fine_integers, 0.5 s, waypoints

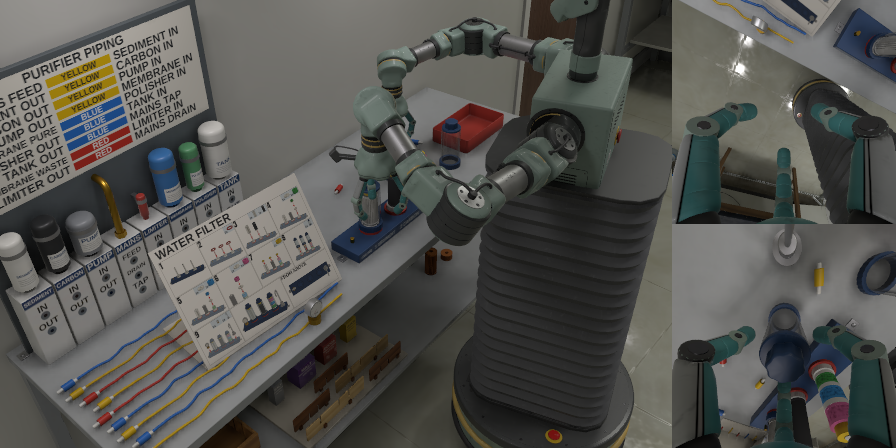R 552 -128 930, 0 -1 -100, -97 25 0, 74, tips 0 -45 147, 39 22 146, -39 23 147. L 346 434 1121, 1 0 -100, 64 -77 1, 69, tips 0 43 147, 37 -21 147, -37 -21 147. Base. Camera -178 1556 2017, 39 -69 -60, -89 -45 -6
55198,-12804,92996,19225,-24792,122,7395,0,-4499,14688,3899,2241,14626,-3873,2285,14654,34607,43398,112124,29477,10731,71,6929,0,4289,14654,3677,-2137,14677,-3674,-2138,14677,0,0,0

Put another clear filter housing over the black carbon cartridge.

55205,-12799,92807,19145,-24938,-56,6484,0,-3649,14688,3249,1841,14626,-3223,1885,14654,34564,43371,112154,29480,10731,85,6962,0,4273,14698,3702,-2161,14681,-3700,-2161,14681,-3,1,-4
